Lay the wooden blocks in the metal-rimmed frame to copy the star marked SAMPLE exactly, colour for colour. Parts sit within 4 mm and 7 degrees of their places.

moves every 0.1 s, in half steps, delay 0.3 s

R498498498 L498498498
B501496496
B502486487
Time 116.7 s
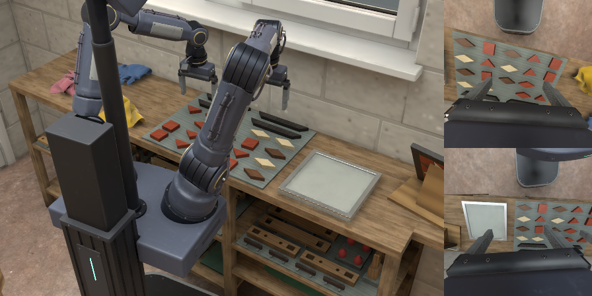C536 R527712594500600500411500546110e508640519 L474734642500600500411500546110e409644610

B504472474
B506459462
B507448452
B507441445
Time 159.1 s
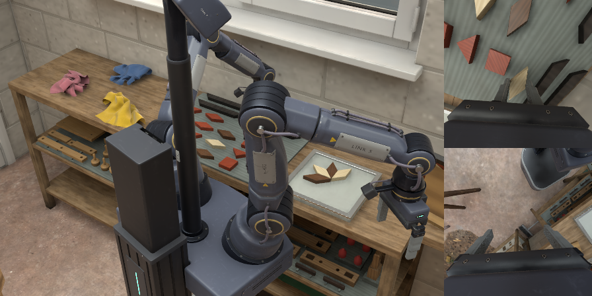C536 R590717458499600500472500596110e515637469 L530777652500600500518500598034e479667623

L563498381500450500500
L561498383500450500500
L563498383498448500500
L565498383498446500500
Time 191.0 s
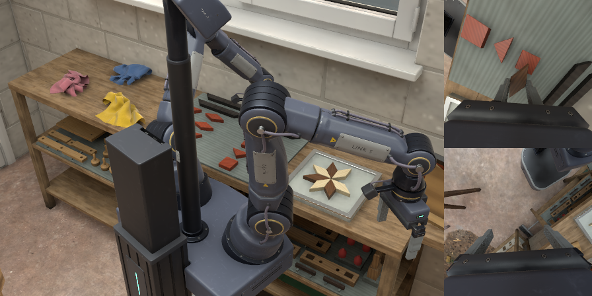C536 R590718458500600500472500596110e515637469 L529774634499600500517500599034e477658615

L610498417500484500500
L612500417500484500500
L610500417500484498500
L610498415500484498500
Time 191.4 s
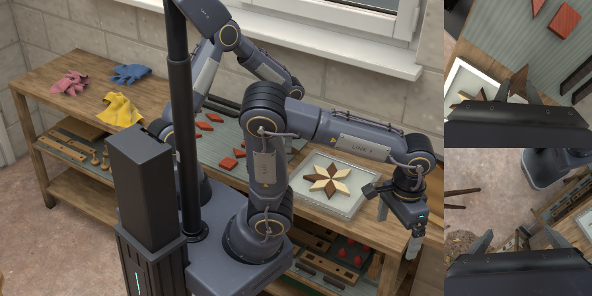C536 R590718458500600500472500596110e515637469 L552774617499600500505500600034e494661608

L610498417500484498500
L606502421500486498500
L593506430500488498500
L575510441500490498500
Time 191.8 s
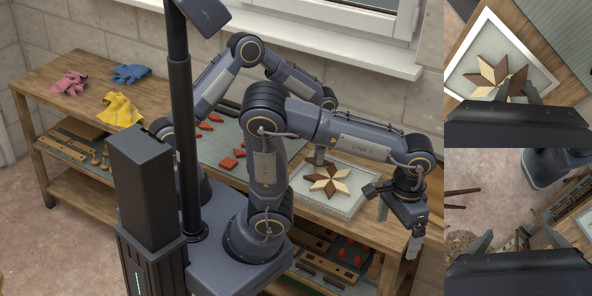C536 R590718458499600500472500596110e515637469 L576774599499600500493500600034e511668597

L546510464500494498500
L521510483500496498500
L506506494
L500504500
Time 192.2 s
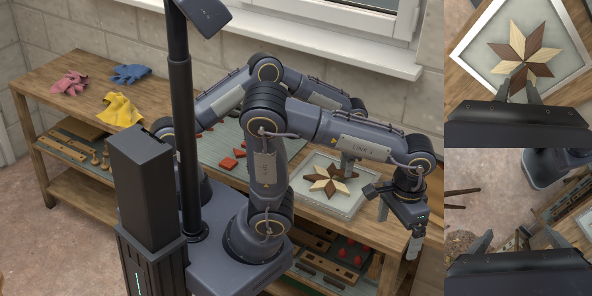C536 R590718458499600500472500596110e515637469 L594775585500600500485500599034e524679586

hold
hold
hold
L498498500
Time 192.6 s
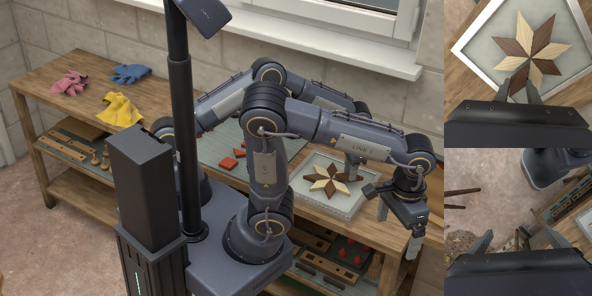C536 R590718458499600500472500596110e515637469 L596777584500600500484500599034e526682584

hold
L498504500
L498510500
L498514500
L498514502
L492512502
L488508503
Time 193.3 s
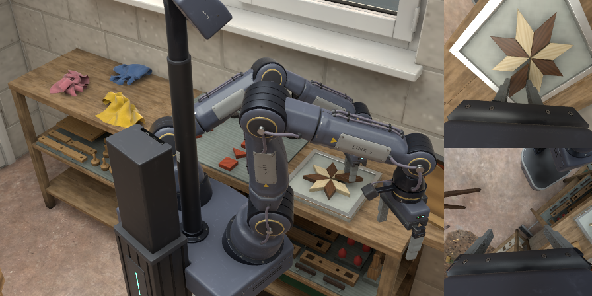C536 R590718458499600500472500596110e515637469 L596778584500600500484500599034e527682584

L488504503
L490502504
L492502500
L494500500500500500510
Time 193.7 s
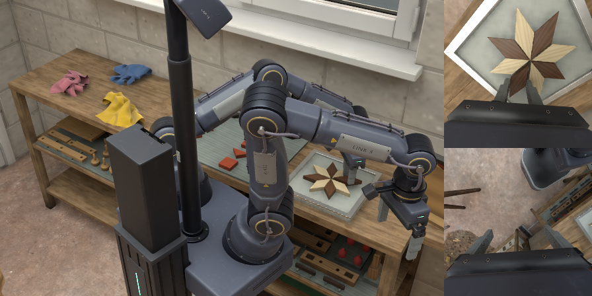C536 R590718458499600500472500596110e515637469 L595781584500600500484500599034e527683584

L496498500500500500504
hold
hold
hold
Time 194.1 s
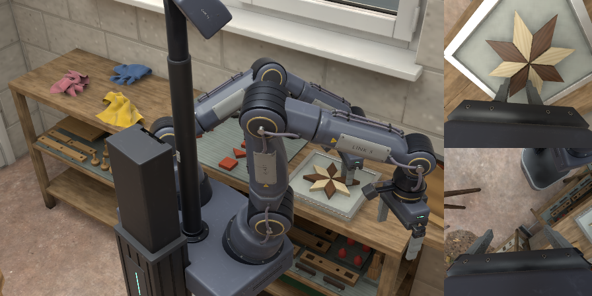C536 R590718458499600500472500596110e515637469 L594782585500600500484500599034e526683585

hold
hold
hold
L496500502
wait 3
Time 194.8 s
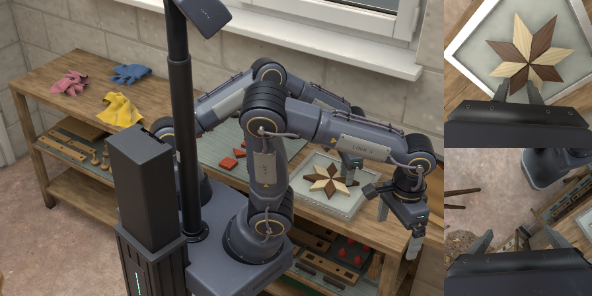C536 R590718458499600500472500596110e515637469 L594782585500600500484500599038e526682585

L498494500
L498490500
L492480504500502500500
L483472511500504500523
L461468528500510500500
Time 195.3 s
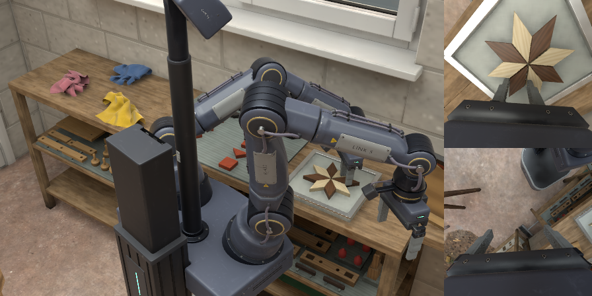C536 R590718458499600500472500596110e515637469 L594782585500600500484500599038e526682585

L436468547500516500500
L411476568500522500500
L394486579498526500500
L388494585498528500500
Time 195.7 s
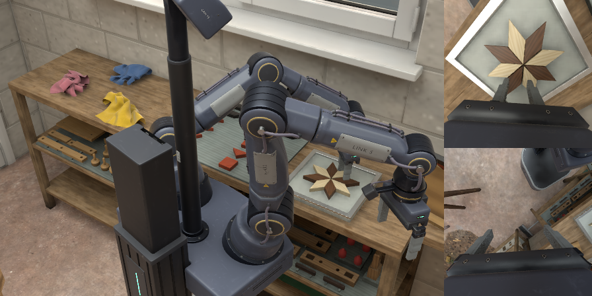C536 R590718458499600500472500596110e515637469 L590777587500600500487500599038e523677587

L388498585500528500500
L384500587502530502500
L384498587500530502500
L386498587500530500500
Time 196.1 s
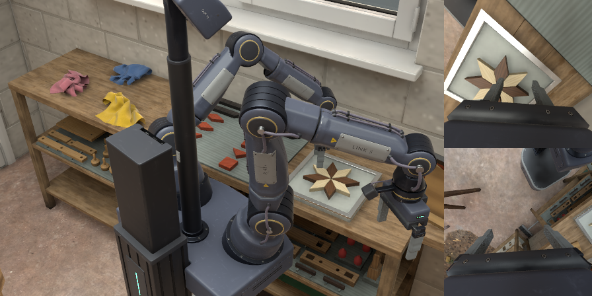C536 R590718458499600500472500596110e515637469 L570773603501600499505501600061e508666599

L384500587500528500500
L388500583500528502500
L390502581500528502500
L405506572500524500500
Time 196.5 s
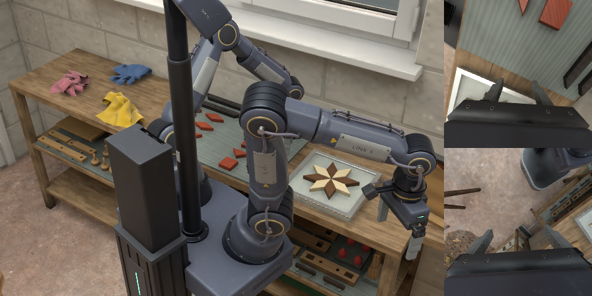C536 R590718458499600500472500596110e516637469 L546773621501600500527500596061e490661610

L421512559500520500500
L452514536502512500500
L475512517502506500500
L490508506
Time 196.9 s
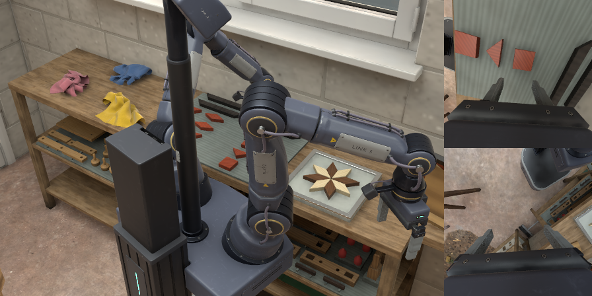C536 R590718458499600500472500596110e516637469 L524774638500600499545500589061e474659618

L496504502
hold
hold
hold
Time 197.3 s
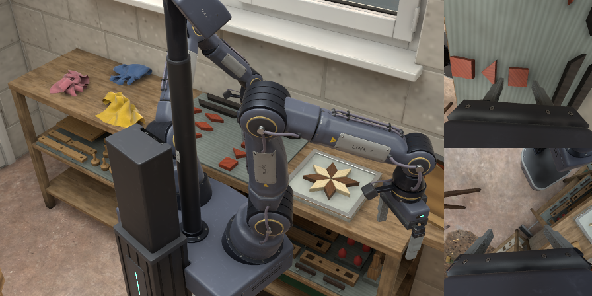C536 R590718458499600500472500596110e516637469 L517777644500600500550500586061e470660620

hold
L500510498
L500520496
L500528496
L500530496
L498522498
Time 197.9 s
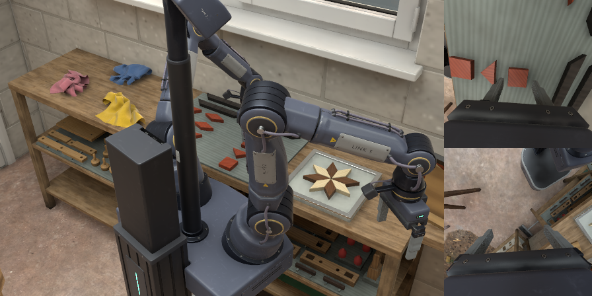C536 R590717458499600500472500596110e515637469 L517778644500600500550500587061e471661620

L498512498
L498504500
hold
hold
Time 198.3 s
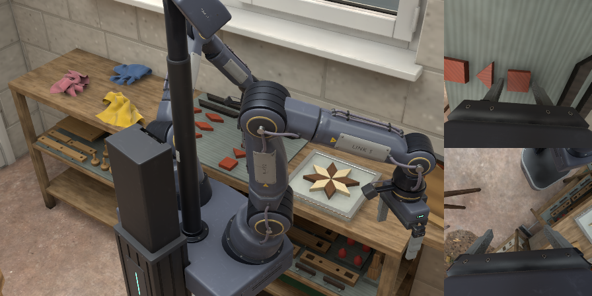C536 R590718458499600500472500596110e516637469 L518784643500600500550500587061e474664622

L500498498500500500483
hold
hold
L498500500
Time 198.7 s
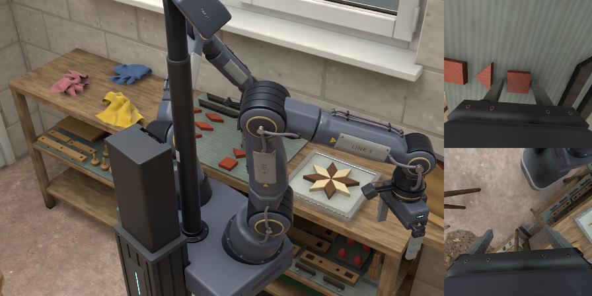C536 R590718458499600500472500596110e515637469 L518785643500600500550500587061e474664623

hold
hold
L498500500500500500493
L498500500500500500504
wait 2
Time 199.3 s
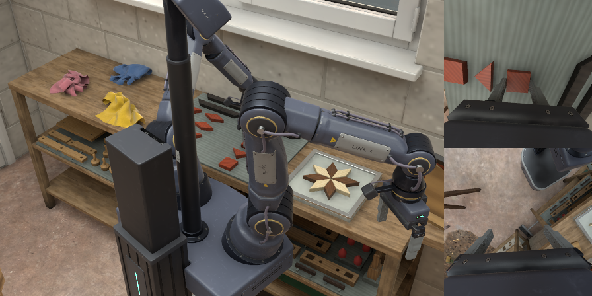C536 R590718458499600500472500596110e516637469 L518784643500600500550500586048e474664623

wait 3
L498496498
L498490498
L504476494
L517462489
L543456474
L570458457500502500500
L599468440500504500500
